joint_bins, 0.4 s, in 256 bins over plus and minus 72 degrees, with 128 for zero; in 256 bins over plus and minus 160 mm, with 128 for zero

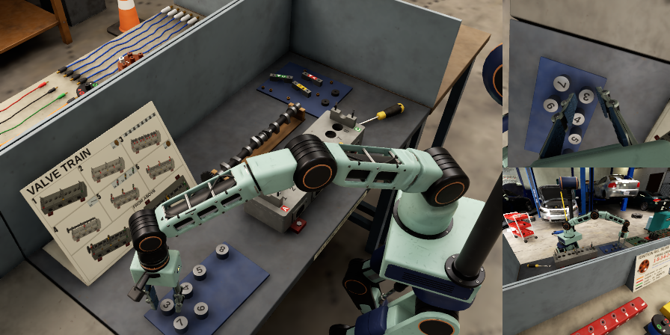R joints -35 62 5 47 -4 72 116, 565 407 47, -1 0 -100, 98 22 -1, 45. Torso joints 356. Base. Camera 168 913 1140, 24 -66 -72, -94 -34 0

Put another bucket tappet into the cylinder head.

128 128 128 128 128 128 128 45 128 128 128 128
